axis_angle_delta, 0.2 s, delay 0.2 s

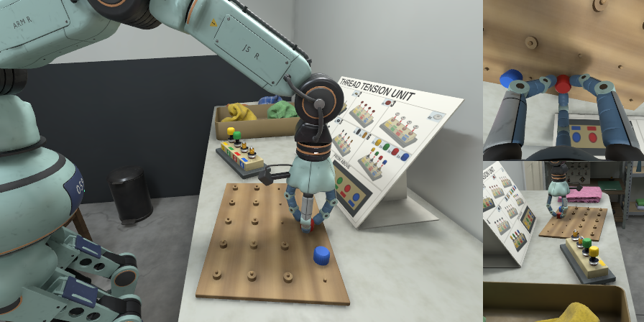R 517 -384 791, 1 0 -100, 72 70 1, 25, tips 0 -21 146, 17 10 147, -18 10 147. Camera 237 -686 1118, 37 83 -43, 90 -43 -5

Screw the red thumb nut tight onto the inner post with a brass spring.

position: 0.0 0.2 1.3; rotation: -0.04 0.46 0.89 1.1; gripper: 0.7; thumb: 0.0 1.1 -0.4; index: -1.3 -0.8 -0.6; middle: 1.1 -0.6 -0.6
